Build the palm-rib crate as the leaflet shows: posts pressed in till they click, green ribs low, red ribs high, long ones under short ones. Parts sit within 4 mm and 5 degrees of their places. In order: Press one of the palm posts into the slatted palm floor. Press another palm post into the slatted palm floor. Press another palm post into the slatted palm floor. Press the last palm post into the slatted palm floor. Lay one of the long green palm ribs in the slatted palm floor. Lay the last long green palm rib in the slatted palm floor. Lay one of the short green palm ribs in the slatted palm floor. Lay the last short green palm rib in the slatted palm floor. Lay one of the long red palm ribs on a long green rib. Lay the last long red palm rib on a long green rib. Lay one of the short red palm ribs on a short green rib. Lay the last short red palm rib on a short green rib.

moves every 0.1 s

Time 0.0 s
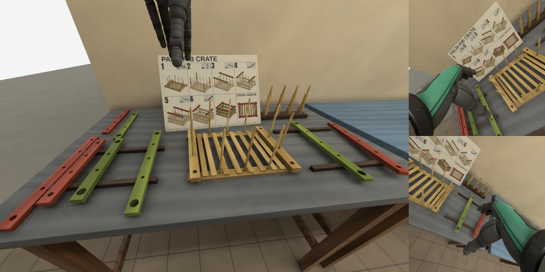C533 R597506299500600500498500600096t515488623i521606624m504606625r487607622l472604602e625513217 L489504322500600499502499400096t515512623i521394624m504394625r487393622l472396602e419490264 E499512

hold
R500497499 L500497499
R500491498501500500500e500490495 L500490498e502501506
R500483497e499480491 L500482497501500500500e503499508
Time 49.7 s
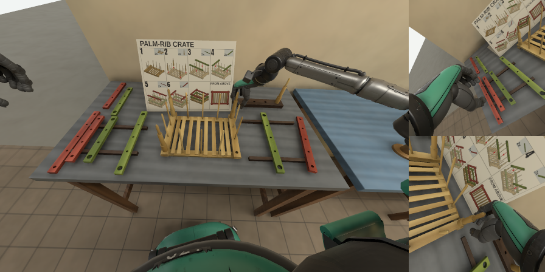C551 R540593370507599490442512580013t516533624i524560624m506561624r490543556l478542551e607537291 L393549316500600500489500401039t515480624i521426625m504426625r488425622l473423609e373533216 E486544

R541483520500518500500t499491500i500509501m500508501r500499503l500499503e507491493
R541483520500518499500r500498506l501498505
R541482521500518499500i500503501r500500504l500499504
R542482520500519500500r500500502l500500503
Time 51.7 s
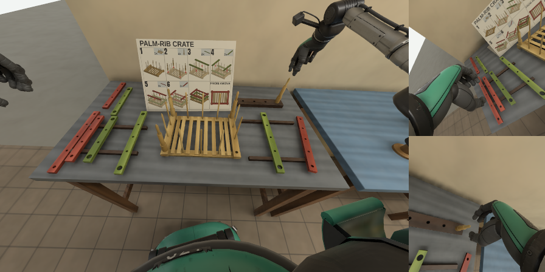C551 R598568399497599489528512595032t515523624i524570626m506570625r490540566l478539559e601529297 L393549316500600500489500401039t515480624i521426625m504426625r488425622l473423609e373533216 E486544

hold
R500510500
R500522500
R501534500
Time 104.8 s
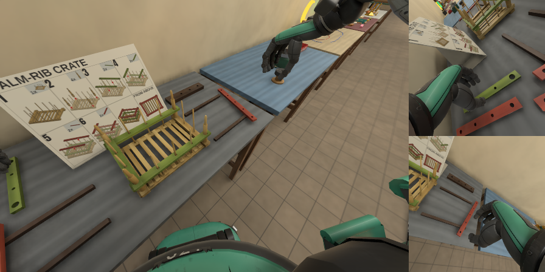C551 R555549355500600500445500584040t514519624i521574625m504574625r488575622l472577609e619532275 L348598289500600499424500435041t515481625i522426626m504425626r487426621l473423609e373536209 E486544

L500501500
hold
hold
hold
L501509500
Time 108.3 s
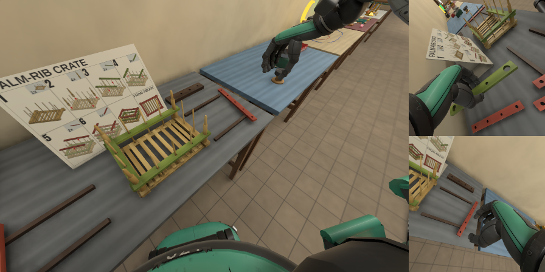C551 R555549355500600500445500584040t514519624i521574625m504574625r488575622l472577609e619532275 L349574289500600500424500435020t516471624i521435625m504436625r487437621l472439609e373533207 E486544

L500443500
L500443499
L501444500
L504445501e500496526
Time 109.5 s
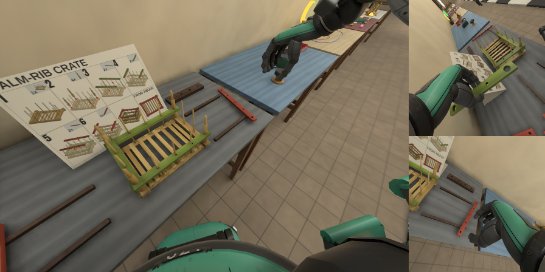C551 R555549356500600500445500584040t514519624i521574625m504574625r488575622l472577609e619532275 L375536300499600499424499435020t516471624i521435625m504436625r487438621l472439609e373533222 E486544

L542513518e500503500
L541512518e500502504
L541512518
L541513517
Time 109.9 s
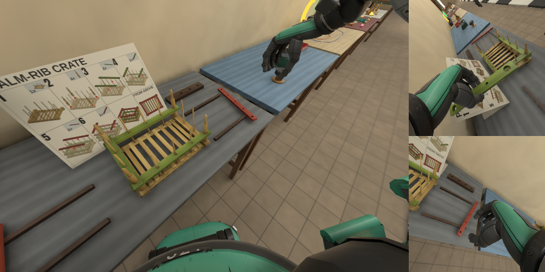C551 R555549355500600500445500584040t514519624i521574625m504574625r488575622l472577609e619532275 L393540307499600500424499435020t516471624i521435625m504436625r487438621l472439609e373534223 E486544

L542512517t499474490
L542512517
L541511517
L541511518
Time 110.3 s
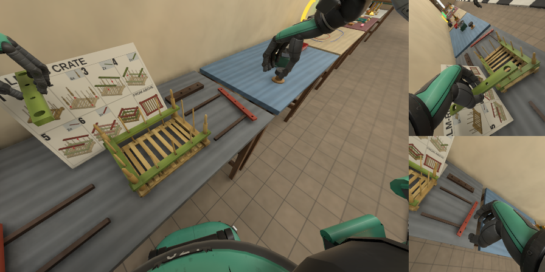C551 R555548355500600500445500584040t514519624i521574625m504574625r488575622l472577609e619532275 L410545315500600500424499435020t515471624i521435625m504436625r487438621l472439609e375537231 E486544

L541512518
L542512517500501499500
L541511517
L541511517
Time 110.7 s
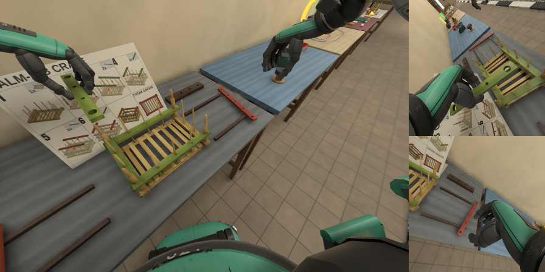C551 R555548355500600500445500584040t514519624i521574625m504574625r488575622l472577609e619532275 L428551322500600499424500436020t515471624i521435625m504436625r487438621l472439609e378541242 E486544

L541511517501500500500
L542512517e514504525
L542512517e516503525
L541511517e517503525
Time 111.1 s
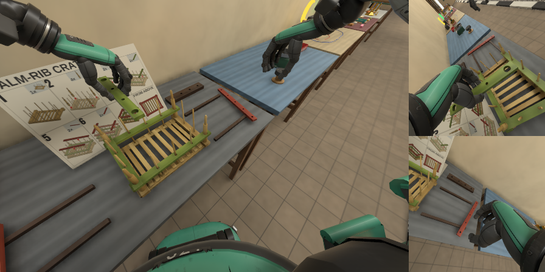C551 R555549355500600500445500584040t514519624i521574625m504574625r488575622l472577609e619532275 L446556330500600500423500436020t515471624i521435625m504436625r487438621l472439609e385544253 E486544

L541512517
L541512517
L541511517
L541511517501501500500
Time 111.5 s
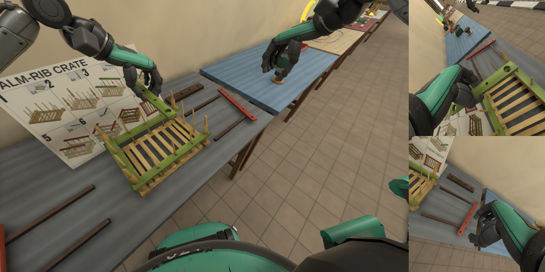C551 R555549355500600500445500584040t514519624i521574625m504574625r488575622l472577609e619532275 L463562337500600499423500436020t515471624i521435625m504436625r487438621l472439609e394546265 E486544

L541511517
L541511517
L539511516t499474491i500515496
L531509512
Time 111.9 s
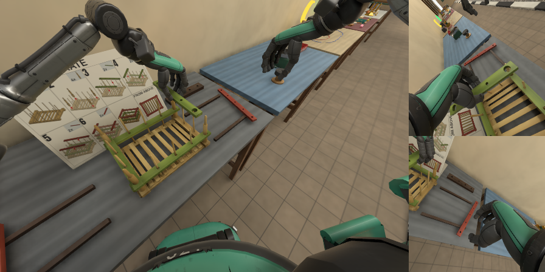C551 R555549355500600500445500584040t514519624i521574625m504574625r488575622l472577609e619532275 L480567345500600500423500436020t515471624i521435625m504436625r487438621l472439609e406547275 E486544

L522506508
L512503505
L506501503
hold
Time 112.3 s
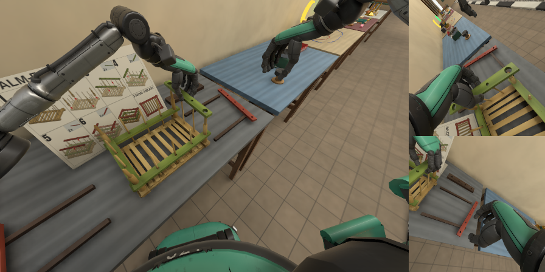C551 R555549355500600500445500584040t514519624i521574625m504574625r488575622l472577609e619532275 L487569347500600500423500436020t515472624i521436626m504436625r487437621l472439609e411547278 E486544

hold
hold
L500502502498498499500
L501506504496497499500
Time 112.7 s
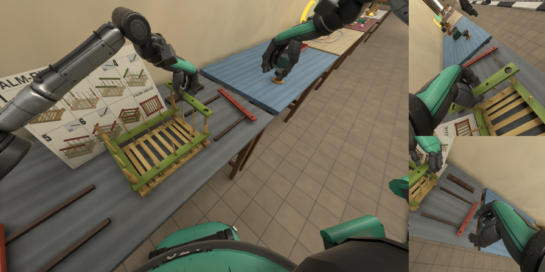C551 R555549356500600500445500584040t514519624i521574625m504574625r488575622l472577609e619532275 L487569348500600499424500435020t515472624i521436626m504436625r487437621l472439609e411547278 E486544

L501512503
L501516501e500504499
L500519500e498505498
L500517499i499513495m500508496
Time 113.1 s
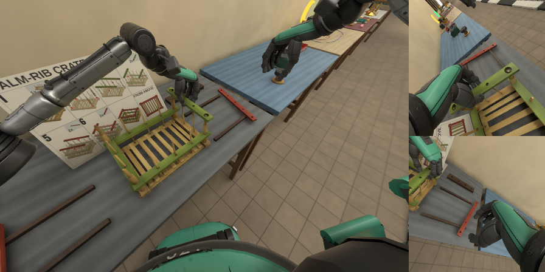C551 R555549355500600500445500584040t514519624i521574625m504574625r488575622l472577609e619532275 L487576348501600497425498434020t515472624i521436626m504436625r487437621l472439609e412549278 E486544

L500511499500500500500
L500504500
hold
hold
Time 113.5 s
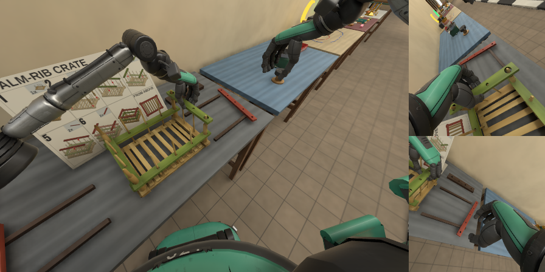C551 R555549355500600500445500584040t514519624i521574625m504574625r488575622l472577609e619532275 L487578348501600496425498434020t514472624i521436625m504437624r487438621l472439609e411550277 E486544

L500507500
L500515500
L500521500
L500521500
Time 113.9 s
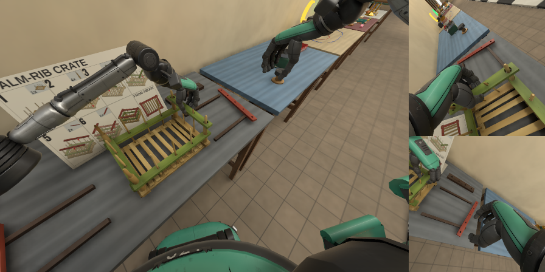C551 R555549355500600500445500584040t514519624i521574625m504574625r488575622l472577609e619532275 L487585348501600496425498434020t514472625i521436625m504437624r487438621l472439609e411553276 E486544

L500522500
L500521500
L500519500t501472490
L501515500
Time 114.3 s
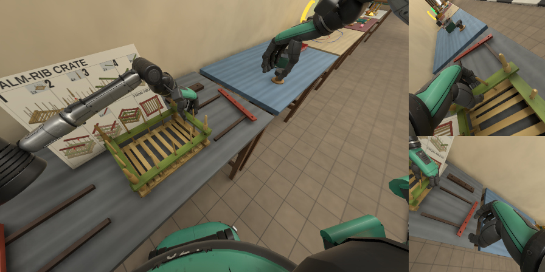C551 R555549355500600500445500584040t514519624i521574625m504574625r488575622l472577609e619532275 L487593348501600496425498434020t514472625i521436625m504437624r488438621l472439609e411557275 E486544

L501509500
L501505500
hold
hold
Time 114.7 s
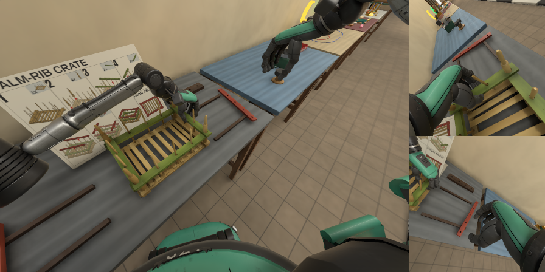C551 R555549355500600500445500584040t514519624i521574625m504574625r488575622l472577609e619532275 L487595348501600496425498434020t514472625i521436625m504437624r488438621l472439609e412558275 E486544

hold
Lt500486496i500506498m500504498r500502499
L500499500t500499500i500501500m500501500r500501500
L500498500t500501500i500499500m500499500r500499500l500499500
L500496500t500501500i500498500m500498500r500498500l500498500
L500486500t500501500i500498500m500497500r500497500l500497500
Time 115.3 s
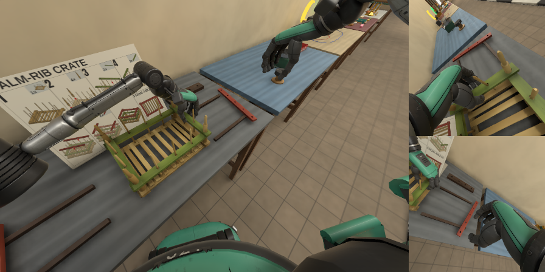C551 R555549355500600500445500584040t514519624i521574625m504574625r488575622l472577609e619532275 L487594348501600496425498434025t515475625i521434625m504435624r487436621l472437609e411558274 E486544

L500474500t500502500i500497500m500497500r500497500l500496500
L499460499t500508499i500492500m500491500r500490500l500488500
L497452498499499500500t500506499m500493500r500491501e498476507
L490449496499497500500m500495501l500491500
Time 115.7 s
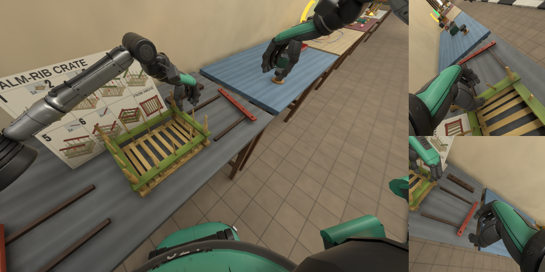C551 R555549356500600500445500584040t514519624i521574625m504574625r488575622l472577609e619532275 L486577348501600496425498434039t514481624i521427625m504427624r487427621l472426610e411551277 E486544

L480453493500495500500r500497500
L469463489501493500500r500499500
L461474487500492500500
L457483486500491500500
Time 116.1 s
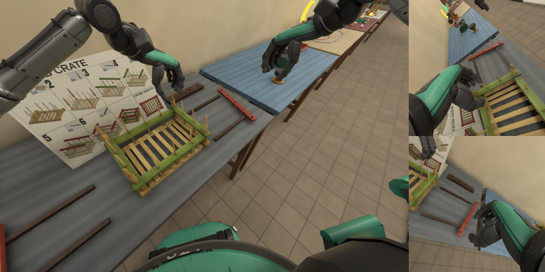C551 R555549356500600500445500584040t514519624i521574625m504574625r488575622l472577609e619532275 L475564344501600497432499427040t514481624i521426625m504426625r487425622l472423610e403545273 E486544

L456489486500490500500
L456492486500490501500
L457493485500490501500e473496472
L457493485500490500500e475494471
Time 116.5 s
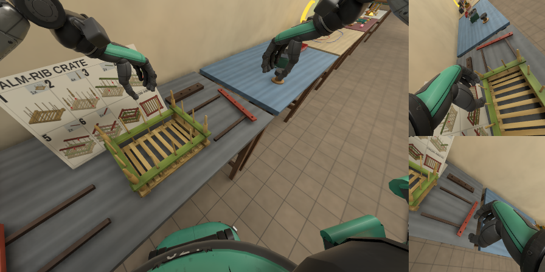C551 R555549355500600500445500584040t514519624i521574625m504574625r488575622l472577609e619532275 L457560338501600498443499418040t514481624i521426625m504426625r487425622l472423610e391544262 E486544

L456493486500491500500e477494470
L456492486500491500500
L456492485500490501500
L456492485500490501500
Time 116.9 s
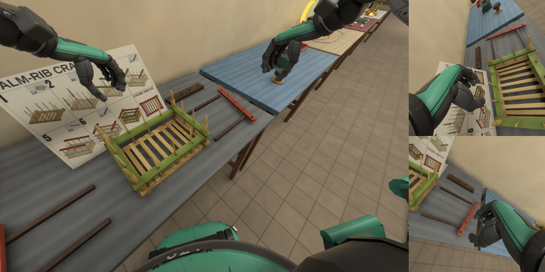C551 R555549356500600500445500584040t514519624i521574625m504574625r488575622l472577609e619532275 L438556332501600499455500410040t514481624i521426625m504426625r487425622l472423610e382542248 E486544

L456493486500490501500
L456492486500490500500
L456492486500490500500
L457493485500490501500
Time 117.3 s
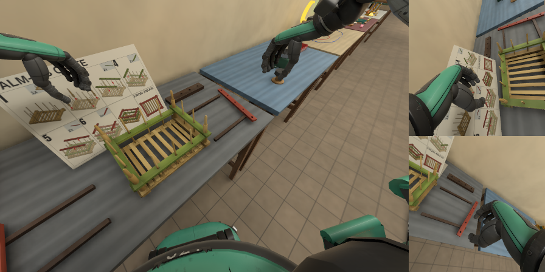C551 R555549356500600500445500584040t514519624i521574625m504574625r488575622l472577609e619532275 L417553325501600500471500404040t514481624i521426625m504426625r487425622l472423610e376540235 E486544

L457492485500490501500
L457492486500491501500
L458493486500491500500
L465494489500492500500
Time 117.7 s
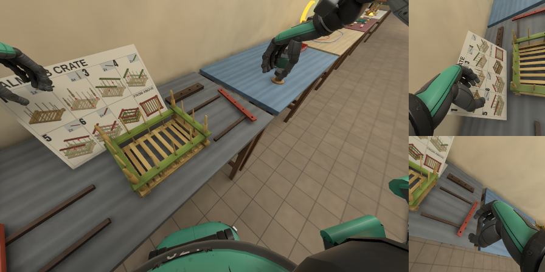C551 R555549356500600500445500584040t514519624i521574625m504574625r488575622l472577609e619532275 L401550320500600500483500401040t514481624i521426625m504426625r487425622l472423610e373536223 E486544

L474495491500494500500
L486497495
L495499499500499501500
hold
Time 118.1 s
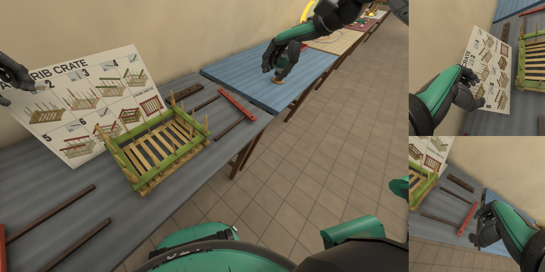C551 R555549356500600500445500584040t514519624i521574625m504574625r488575622l472577609e619532275 L394549318500600500488500401040t514481624i521426625m504426625r487425622l472423610e373535219 E486544

hold
B500500501
B500496508
B500489520
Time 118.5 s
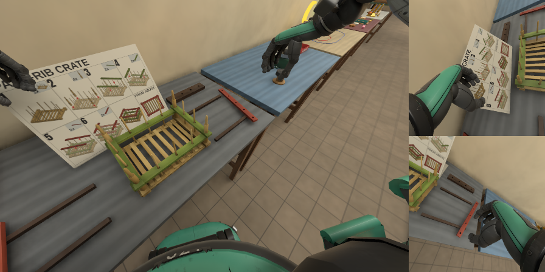C551 R555549356500600500445500584040t514519624i521574625m504574625r488575622l472577609e619532274 L394549318500600500488500401040t514481624i521426625m504426625r487425622l472423610e373535220 E486544

L501499500 B500480535
B501473549
B501467560
B502463568
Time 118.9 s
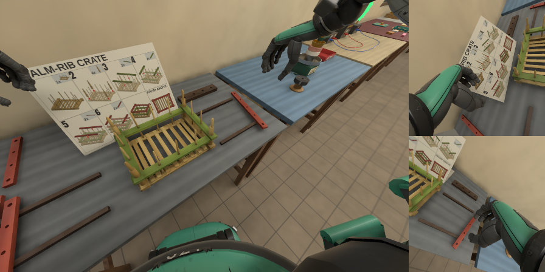C551 R555549356500600500445500584040t514519624i521574625m504574625r488575622l472577609e618532272 L394549318500600500488500401040t514481624i521426625m504426625r487425622l472423610e371535222 E486544

B502461573
B502460575
B502461573
B502463567
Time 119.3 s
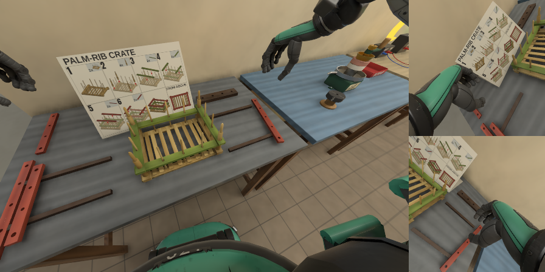C551 R555549356500600500445500584040t514519624i521574625m504574625r488575622l472577609e619532275 L394549318500600500488500401040t514481624i521426625m504426625r487425622l472423610e373535219 E486544

B502468559
B501474549
B500481536
B500489521
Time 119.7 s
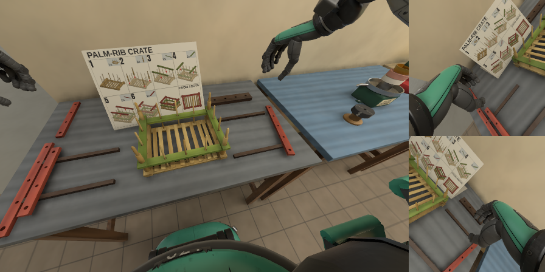C551 R554549355500600500445500584040t514519624i521574625m504574625r488575622l472577609e618532275 L394549318499600500488500401040t514481624i521426625m504426625r487425622l472423610e372535218 E486544

hold
hold
hold
hold
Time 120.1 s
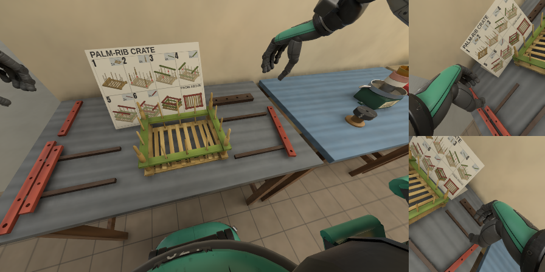C551 R555549356500600500445500584040t514519624i521574625m504574625r488575622l472577609e619532275 L394549318500600500488500401040t514481624i521426625m504426625r487425622l472423610e373535219 E486544

hold
L497505497500504500500
L491511493500509500500
L485517489500514500500
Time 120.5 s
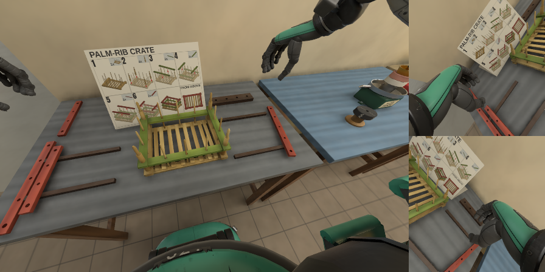C551 R555549356500600500445500584040t514519624i521574625m504574625r488575622l472577609e619532275 L391552316500600500480500402040t514481624i521426625m504426625r487425622l472423610e373534216 E486544

L482521487500517500500
L480524486500518500500
L480525486500519500500
L480525486500520500500
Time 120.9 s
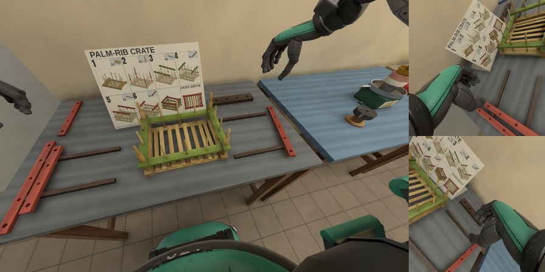C551 R555549356500600500445500584040t514519624i521574625m504574625r488575622l472577609e619532275 L383562310500600500454500411040t514481624i521426625m504426625r487425622l472423610e373532209 E486544

L480525485500520500500
L480525485500519501500
L480525485500519501500
L480525486499520500500
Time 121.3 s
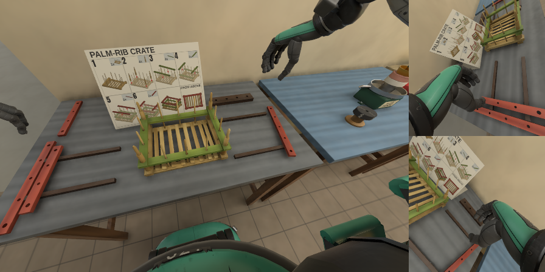C551 R555549356500600500445500584040t514519624i521574625m504574625r488575622l472577609e619532275 L375573303500600501431500427040t514481624i521426625m504426625r487425622l472423610e373532207 E486544

L480524486499520500500
L480525486500520500500
L480525486500520501500
L480525485500520501500
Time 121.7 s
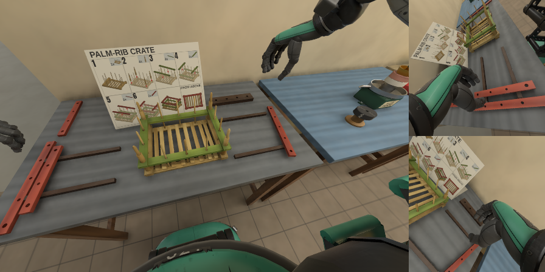C551 R555549356500600500445500584040t514519624i521574625m504574625r488575622l472577609e619532275 L367582298500600501415500447040t514481624i521426625m504426625r487425622l472423610e373536211 E486544

L481525486500519501500
L484526488500518501500
L488528491499517500500
L493524495499513500500
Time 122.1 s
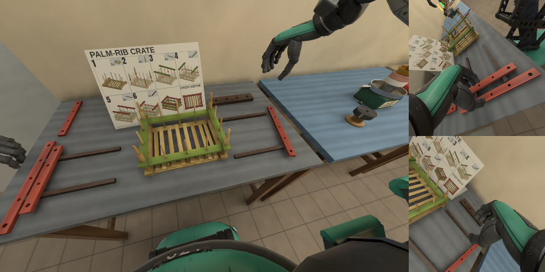C551 R555549356500600500445500584040t514519624i521574625m504574625r488575622l472577609e619532275 L360595293501600500403501474040t514481624i521426625m504426625r487425622l472423610e374541217 E486544

L497519498500509501500
L499511499500505501500
L500506500500503500500
hold
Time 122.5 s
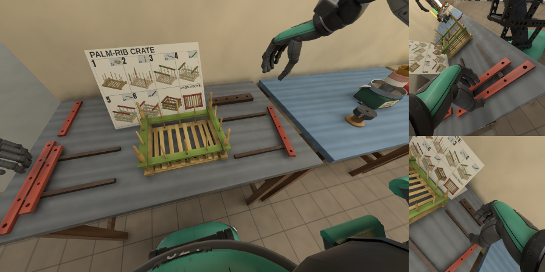C551 R555549356500600500445500584040t514519624i521574625m504574625r488575622l472577609e619532275 L360599293500600501402501482040t514481624i521426625m504426625r487425622l472423610e374544220 E486544

hold
hold
L501511497499501501500
L501521495
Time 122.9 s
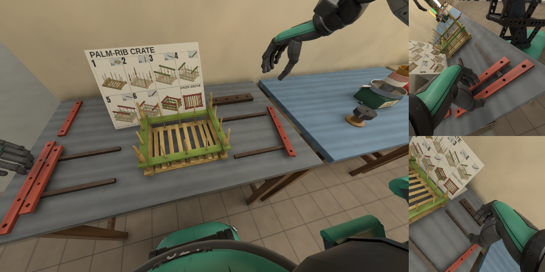C551 R555549356500600500445500584040t514519624i521574625m504574625r488575622l472577609e619532275 L360602292500600500402500482040t514481624i521426625m504426625r487425622l472423610e374545220 E486544

L501525497499501500500
L502521499
L506512501
L511504502m500499500e499496497
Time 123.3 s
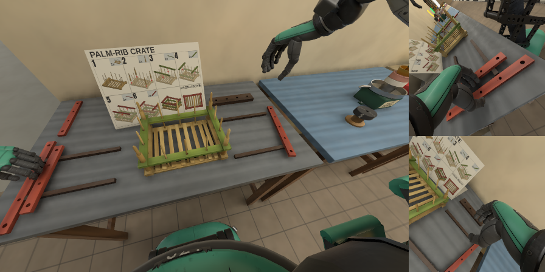C551 R555549356500600500445500584040t514519624i521574625m504574625r488575622l472577609e619532275 L361609292500600499401500483039t514481624i521426625m504429624r487425622l472423610e375547221 E486544

L514502503
L513502503m500495501
L503502501m500495502
L494502498m500494502
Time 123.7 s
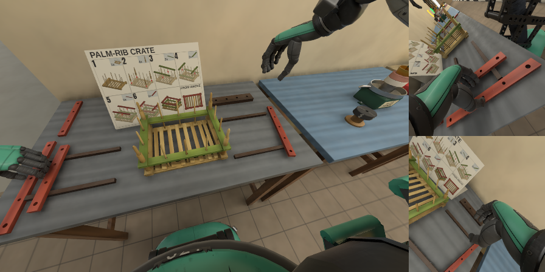C551 R554549356500600500445500584040t514519624i521574625m504574625r488575622l472577609e619532275 L364609292500600500401500483040t514481624i521426625m504427625r487425622l472423610e374546220 E486544

L490502497
L491500498m500496501
L494499499m500499500
L497499500m500502499
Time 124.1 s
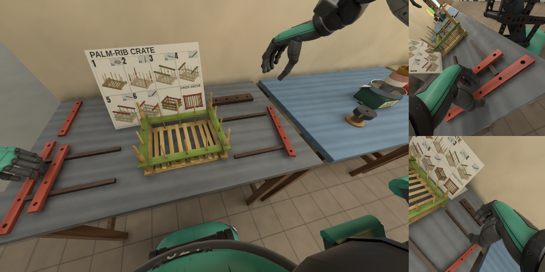C551 R555549356500600500445500584040t514519624i521574625m504574625r488575622l472577609e619532275 L361610291500600499401500483042t514481624i521426625m504423626r487425622l472423610e375546221 E486544

hold
L499499500
Lm500501500
hold
hold
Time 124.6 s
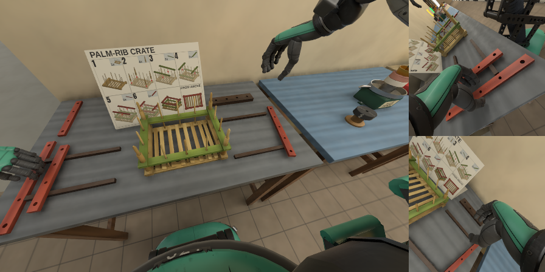C551 R555549356500600500445500584040t514519624i521574625m504574625r488575622l472577609e619532275 L361610292500600499401500483041t514481624i521426625m504425625r487425622l472423610e375546221 E486544

L500508499500499500500
L500514499500498500500
L500511499
L499504500
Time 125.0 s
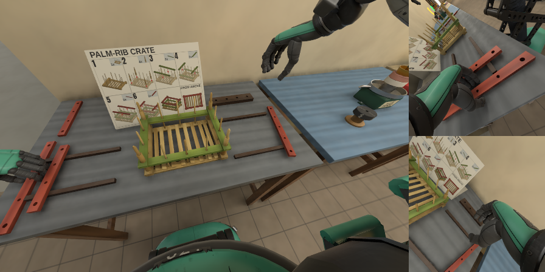C551 R555549356500600500445500584040t514519624i521574625m504574625r488575622l472577609e619532275 L361613291500600499402500481041t514481624i521426625m504425625r487425622l472423610e375548221 E486544

hold
hold
Lt501495500i500502500m500501500r500504500l500503500
Lt502485498i500507499m500504499r500505500l500505500
Lt502475494i500513497m500507498
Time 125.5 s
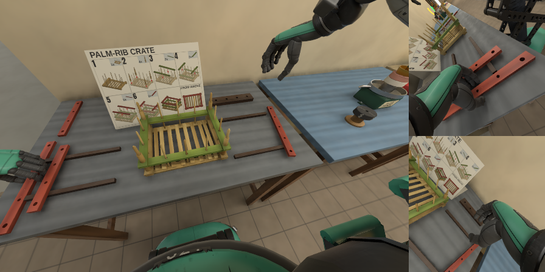C551 R555549356500600500445500584040t514519624i521574625m504574625r488575622l472577609e619532275 L360613291500600499402500481034t515476624i521428625m504427625r487429622l472426610e375548221 E486544

Lt502475492i500514497m500508498r500504500l500504500
Lt502480494i499512498m500507499r500504500l500504500
L501500500t502481494i499513498r500504500l500504500
Lt502480493i499514497m500506499r500504500l500504500
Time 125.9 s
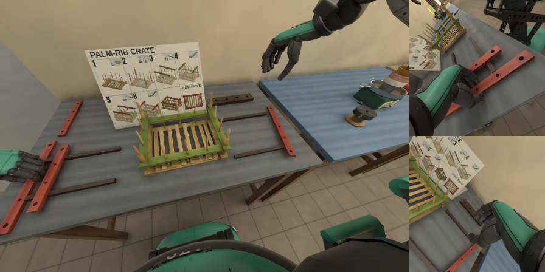C551 R555549356500600500445500584040t514519624i521574625m504574625r488575622l472577609e619532275 L360613291500600499402500481021t516468623i521433625m504432624r487433622l472432610e375548221 E486544

Lt502478492i500515496m500507498r500504499l501504500
Li500515496r500504499
hold
hold
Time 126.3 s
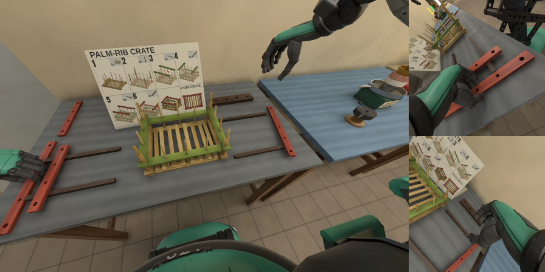C551 R555549356500600500445500584040t514519624i521574625m504574625r488575622l472577609e619532275 L360613291500600499402500481021t516469623i521433625m504434624r487434622l473435610e375548221 E486544

L500489500
L500475500
L500460500501500500500
L503452500501499500500
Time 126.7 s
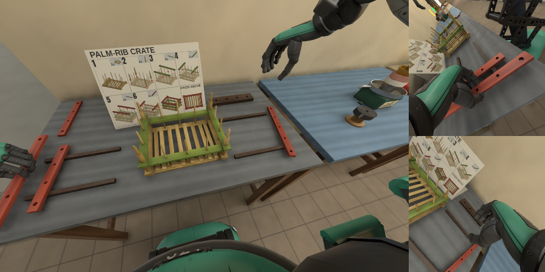C551 R555549356500600500445500584040t514519624i521574625m504574625r488575622l472577609e619532275 L361602291500600500402500481021t516469623i521433625m504434624r487434622l473435610e374545219 E486544

L512450501500496500500
L524454503500492500500
L537464505500487500500
L547474506500483499500
